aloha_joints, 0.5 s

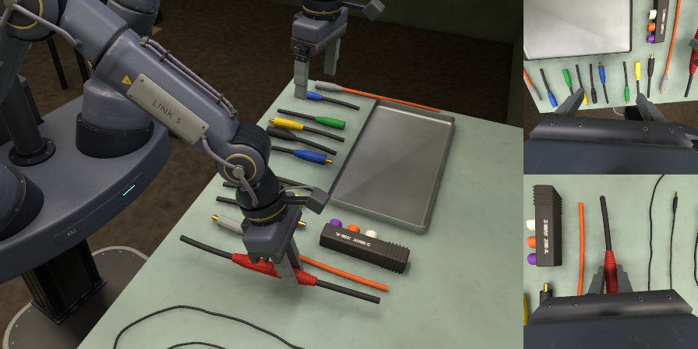R joints -50 61 -33 82 2 31 14, 569 51 43, 38 3 -93, 25 -97 7, 20. L joints 4 12 -2 91 -20 75 -1, 439 324 217, 2 -1 -100, 0 -100 1, 96. Torso joints 478. Camera 776 -342 640, -42 62 -66, 82 57 1
[0.070, 0.210, -0.032, 1.588, -0.343, 1.302, -0.017, 0.87, -0.870, 1.065, -0.568, 1.438, 0.041, 0.548, 0.245, 0.19, 0.478]

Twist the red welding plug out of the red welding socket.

[0.014, 0.152, 0.004, 1.617, -0.323, 1.291, 0.060, 0.38, -0.736, 0.820, -0.407, 1.508, 0.197, 0.558, 0.089, 0.00, 0.478]
